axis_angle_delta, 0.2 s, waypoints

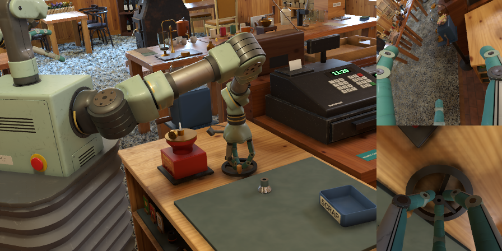R 472 -401 907, -2 -1 -100, 90 -44 -2, 15, tips 0 -17 146, 13 7 146, -14 8 146. L 420 238 1301, 82 -29 -50, -39 -91 -11, 142, tips 0 82 147, 71 -41 147, -71 -41 147. Base. Camera -832 -774 1590, 86 36 -36, 35 -93 -10

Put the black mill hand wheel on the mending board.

right position: 0.0 0.0 -0.9; rotation: -0.07 -0.20 -0.98 0.4; gripper: 0.1; thumb: 0.0 1.3 -0.6; index: -1.6 -0.9 -1.0; middle: 1.6 -1.0 -1.0
left position: -0.1 0.0 0.0
base: 0.0 0.0 0.0
